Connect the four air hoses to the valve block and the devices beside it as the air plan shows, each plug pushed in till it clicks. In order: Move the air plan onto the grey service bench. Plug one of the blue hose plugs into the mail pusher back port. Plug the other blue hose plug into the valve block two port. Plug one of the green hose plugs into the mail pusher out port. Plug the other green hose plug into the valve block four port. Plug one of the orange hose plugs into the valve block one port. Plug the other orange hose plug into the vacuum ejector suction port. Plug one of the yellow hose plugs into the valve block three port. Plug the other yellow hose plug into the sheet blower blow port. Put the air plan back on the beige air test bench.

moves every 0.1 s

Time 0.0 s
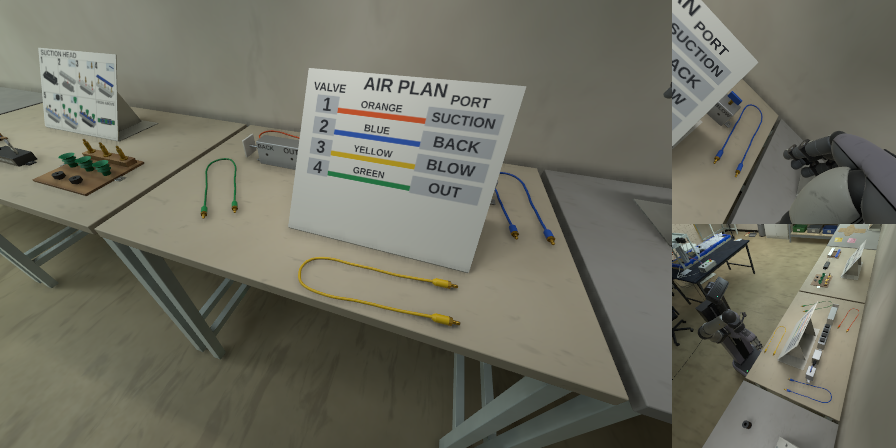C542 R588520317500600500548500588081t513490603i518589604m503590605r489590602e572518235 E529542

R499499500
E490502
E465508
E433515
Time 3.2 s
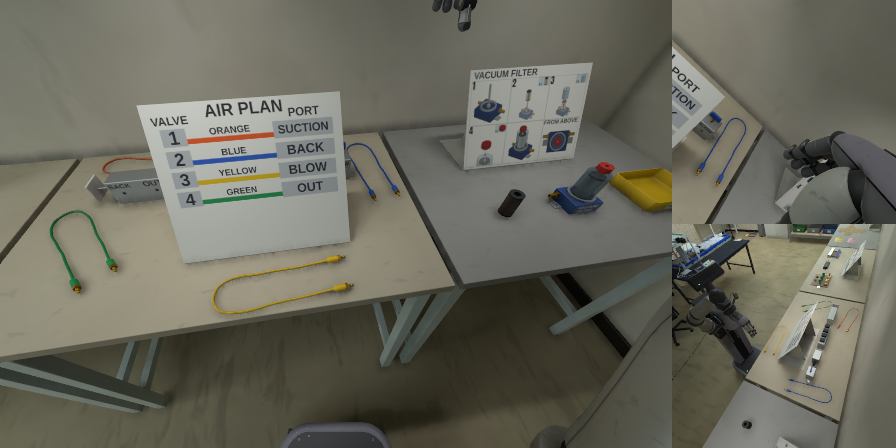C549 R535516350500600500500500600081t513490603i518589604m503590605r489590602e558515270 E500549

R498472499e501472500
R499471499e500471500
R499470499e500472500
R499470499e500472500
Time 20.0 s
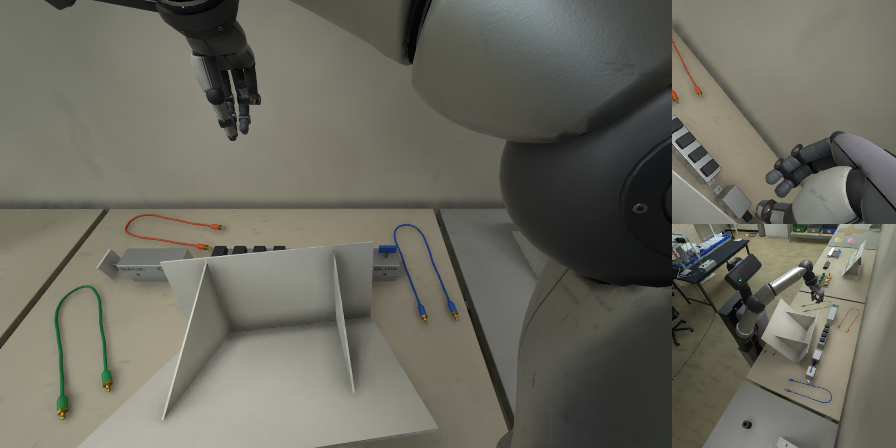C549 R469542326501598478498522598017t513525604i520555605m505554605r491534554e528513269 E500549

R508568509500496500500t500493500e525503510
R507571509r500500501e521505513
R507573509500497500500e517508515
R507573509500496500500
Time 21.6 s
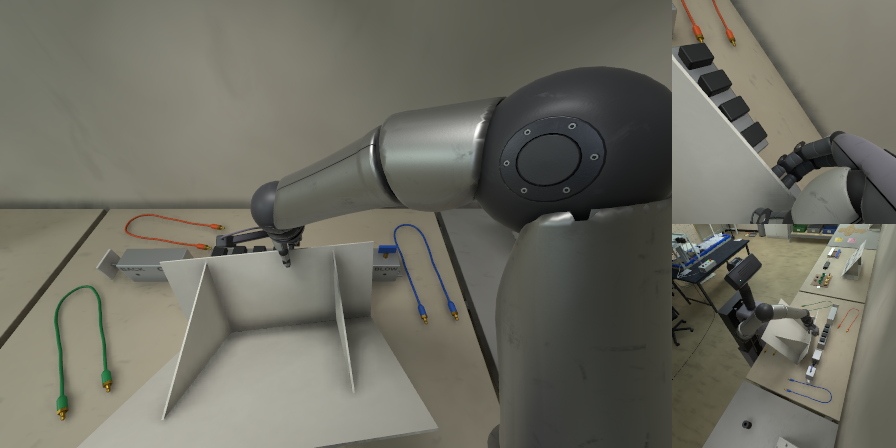C549 R475610326503598478488522597026t513520604i520559605m505559605r491534555e531520281 E500549

hold
hold
hold
R499499500
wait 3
R499500504
R499502508
R498505514499500500500
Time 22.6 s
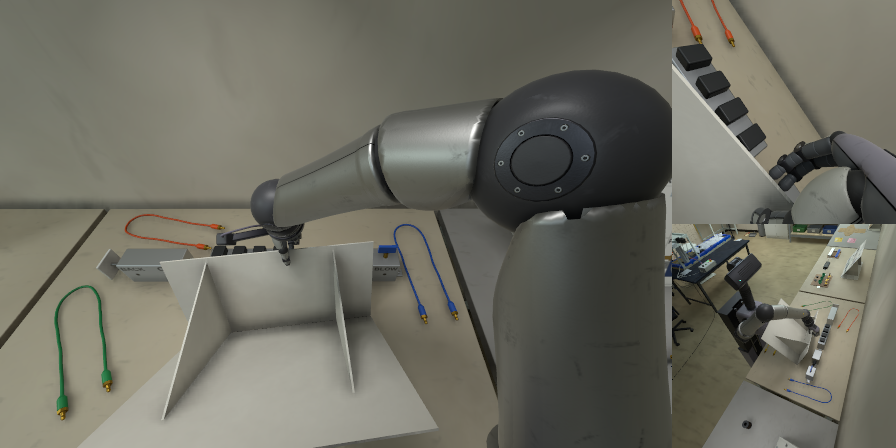C549 R475610328502598478488522597026t513520604i520559605m505559605r491534555e531521281 E500549

R498508519
R497511523498500500500
R497513525
R497515525498500499500
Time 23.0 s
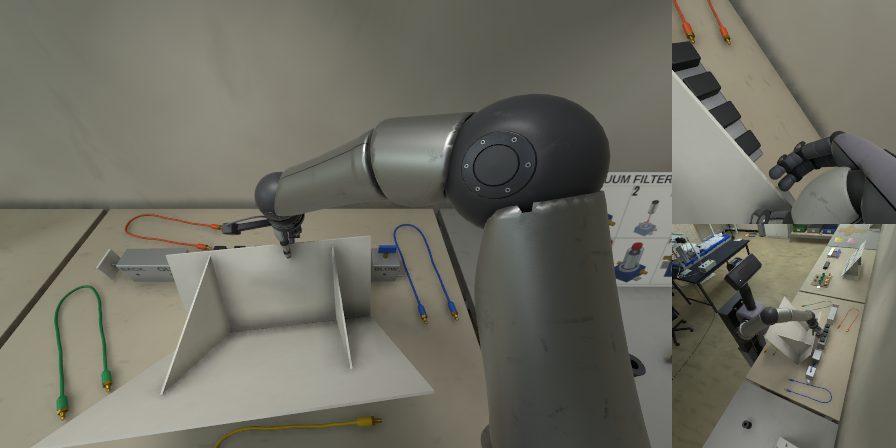C549 R474614335503597476488524596027t513519604i520559605m505559605r491534555e530526286 E500549

R497516524
R497516523499500500500
R497516521499500500500
R497516519499500500500t500501500e498523515
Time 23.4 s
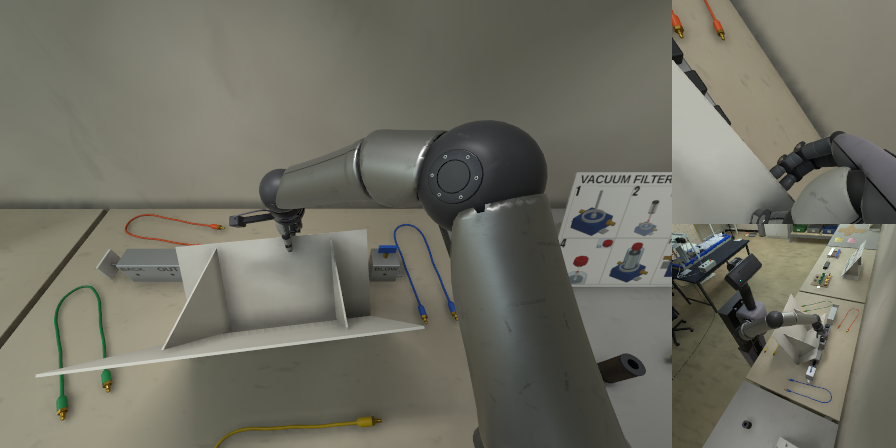C549 R473619342503597474489526596027t513519604i520559605m505559605r491534555e528533291 E500549

R497515517499500500500e498522514
R498513514499500500500e498519511
R499511511499500500500
R499508507
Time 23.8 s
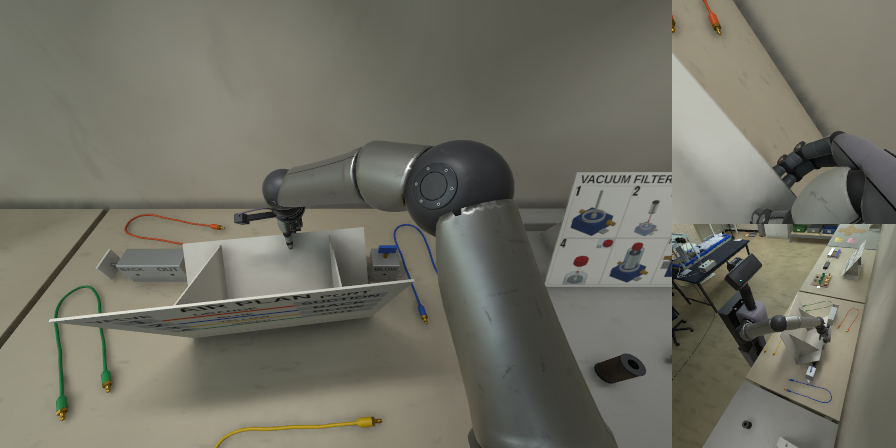C549 R473623347503596473489527595026t513520604i520559605m505559605r491534555e527539295 E500549

R499505504
R499503502
hold
hold
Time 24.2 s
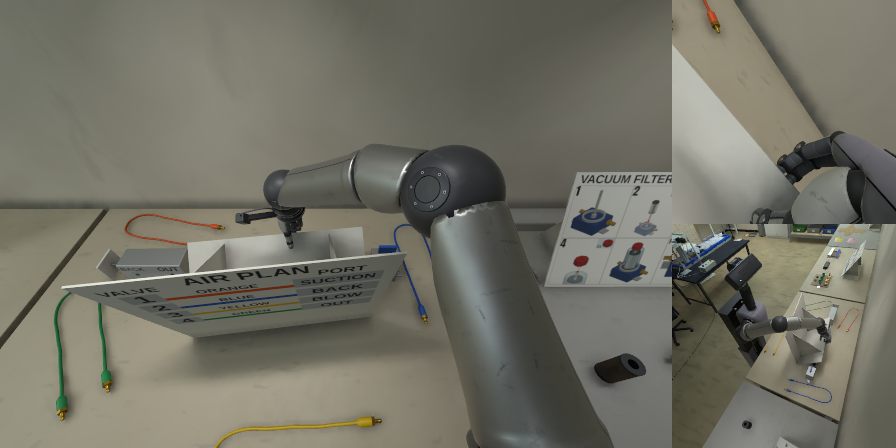C549 R472625348503596473489528595026t513520604i520559605m505559605r491534555e527541296 E500549

hold
Rt500496500i500504500m500504500
R500498500t500487500i500512500m500513500
Rt500482500i500517500m500517500
R499497501
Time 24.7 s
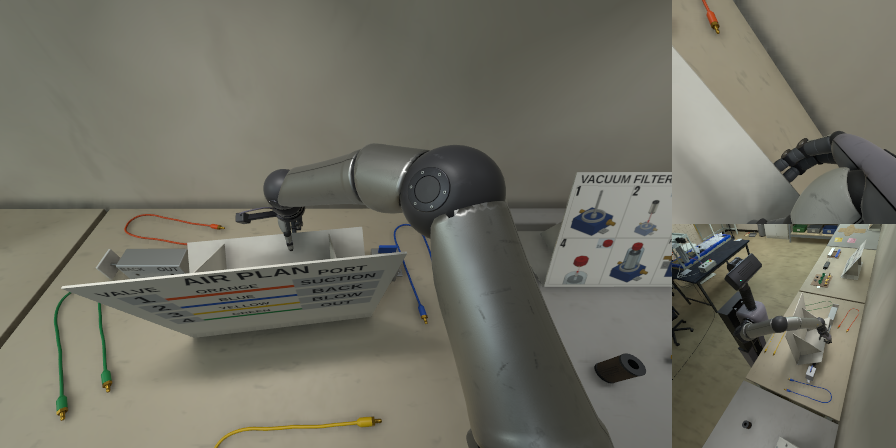C549 R473624348503596473489527595046t513511605i520569606m505569605r491534555e527541296 E500549

R499497501
R499497502t500497500
hold
hold
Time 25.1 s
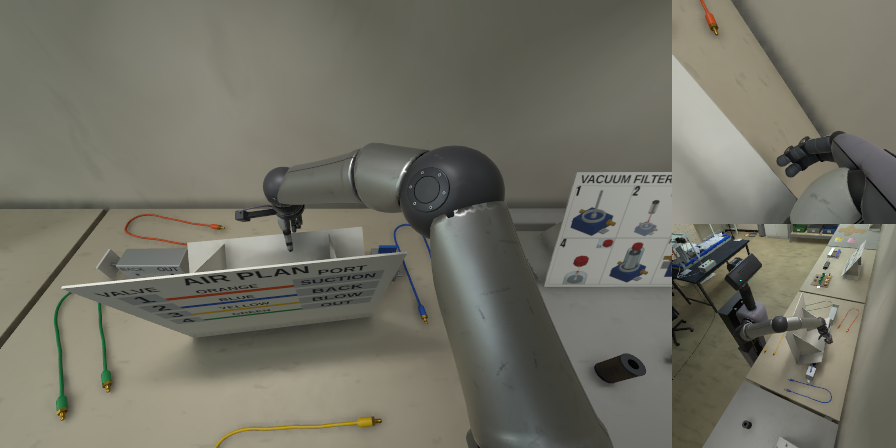C549 R472624349503596473488527595062t512502605i520576605m505576605r491534555e527541296 E500549

hold
hold
R500489501
R500478502
R500461501501500500500
